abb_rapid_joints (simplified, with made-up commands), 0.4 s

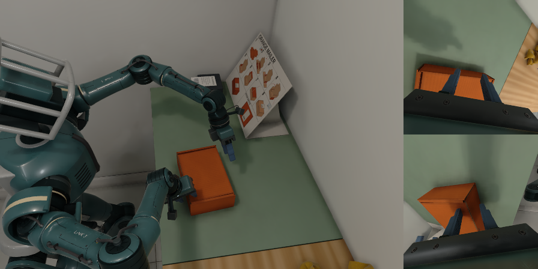R joints 121 41 -123 126 -102 48 -4, 436 -97 73, 39 27 -88, -91 1 -40, 40. L joints 106 15 -105 65 112 -64 55, 605 12 131, 22 -33 -92, 9 -93 35, 47. Torso joints 255. Base. Camera 360 -712 991, 14 69 -71, 98 -19 1
T_ROB_R: MoveAbsJ [120.7,40.9,-123.2,125.7,-102.1,48.1,-4.0], v10, fine, tool0;
T_ROB_R: g_MoveTo 40.5;
T_ROB_L: MoveAbsJ [106.2,14.9,-105.0,65.4,112.1,-64.0,54.8], v10, fine, tool0;
T_ROB_L: g_MoveTo 47.2;
Set_torso [255.0];
Set_base [0.0,0.0,0.0];

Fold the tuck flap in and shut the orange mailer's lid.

T_ROB_R: MoveAbsJ [119.5,40.5,-123.8,125.3,-103.2,47.5,-3.6], v20, fine, tool0;
T_ROB_R: g_MoveTo 40.3;
T_ROB_L: MoveAbsJ [109.1,36.4,-107.8,88.0,103.2,-50.6,68.9], v300, fine, tool0;
T_ROB_L: g_MoveTo 36.2;
Set_base [0.2,-0.1,0.0];
